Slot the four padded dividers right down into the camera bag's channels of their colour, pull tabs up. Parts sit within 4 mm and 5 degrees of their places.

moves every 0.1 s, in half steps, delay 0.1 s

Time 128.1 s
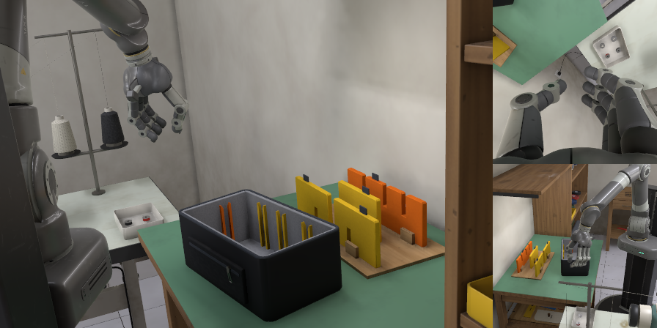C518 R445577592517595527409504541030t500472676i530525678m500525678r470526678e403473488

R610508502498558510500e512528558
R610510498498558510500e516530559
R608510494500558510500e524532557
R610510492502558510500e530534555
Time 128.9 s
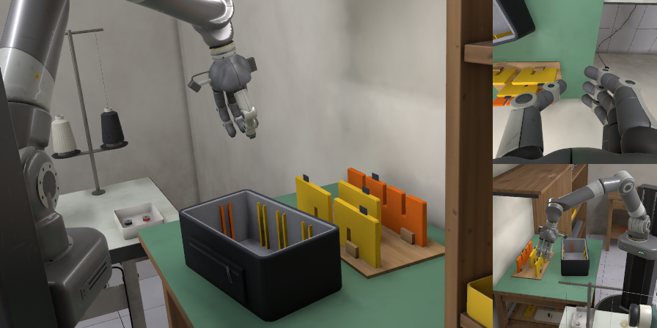C518 R493581589517598509477495597030t500472676i530525678m500525678r470526678e417489512

R605512474502558508500
R605512468502558508500
R601514465504558508500
R599514459504558508500
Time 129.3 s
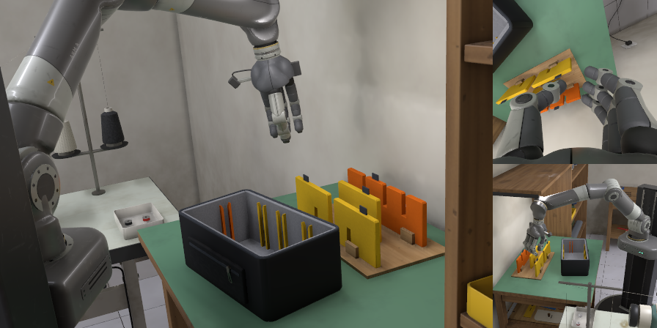C518 R516584582513599503522494597030t500472676i530525678m500525678r470526678e431500519

R596514453502558508500
R594514451502556508500e570556506
R586514449502554506500
R578514447502550506500
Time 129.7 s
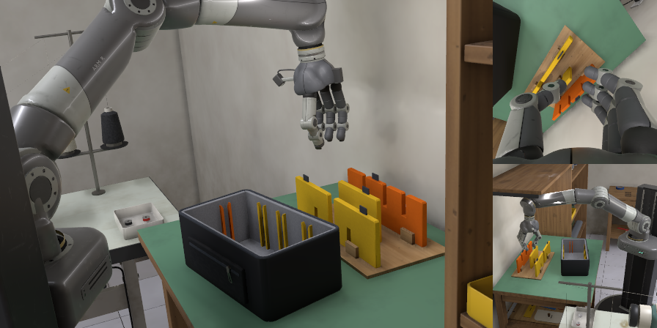C518 R536587571507600499561496579030t500472676i530525678m500525678r470526678e447512521

R568512446504544506500
R562512448504542506500
R552510452502536504500
R546510456502532504500
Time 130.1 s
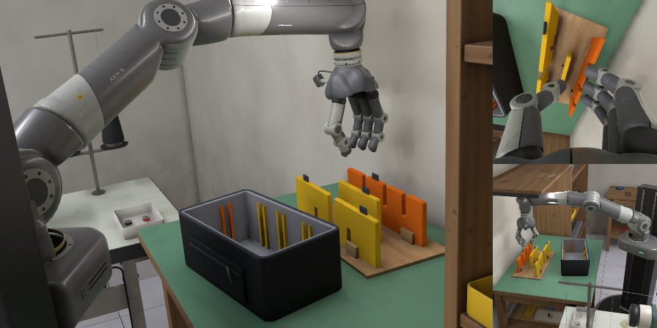C518 R550590560503600499583498555030t500472676i530525678m500525678r470526678e460520516

R539508461502528504500
R533506469500522502500
R521504479500514502500
R510502488500510502500
